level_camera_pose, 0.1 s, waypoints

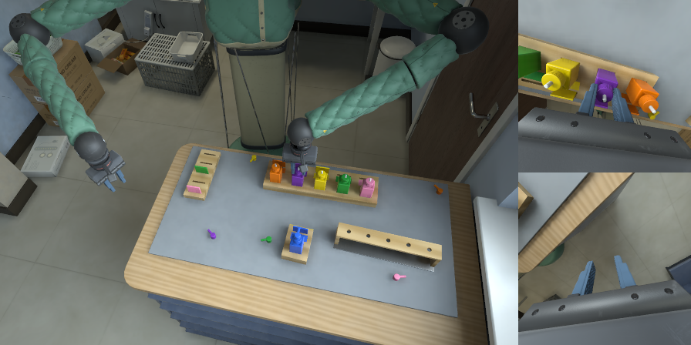R -548 1020 672, 0 100 0, -62 0 -78, 36. L 84 1050 725, 0 100 0, -99 0 17, 27. Base. Camera 1159, -4 82 57, 100 5 0
R363755418500600500438500422036 L521763431500600500401500517027 B500500500

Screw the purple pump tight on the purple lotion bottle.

L521762431500600500421500561016
